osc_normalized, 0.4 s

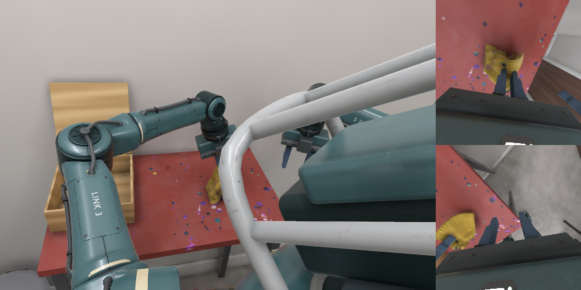R 492 -179 130, 1 0 -100, -40 -92 -1, 45. L 527 10 100, 2 -31 -95, 7 -95 31, 10. Base. Camera -80 198 631, 79 -21 -58, -18 -98 11

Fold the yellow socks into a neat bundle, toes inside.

[0.000, 0.000, 0.000, 0.000, 0.000, 0.000, 0.19, 0.007, -0.120, 0.120, -0.179, -0.010, 0.005, 0.90, 0.000, 0.000, 0.000]
